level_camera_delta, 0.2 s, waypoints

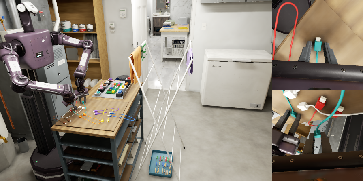R -567 765 1421, -24 61 76, -75 38 -54, 15. L -508 823 1534, -7 98 16, 91 0 41, 29. Base. Camera 848, -2 43 90, 100 4 0

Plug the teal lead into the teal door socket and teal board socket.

R500500500500500500485 L500500500500500500471 B500500500
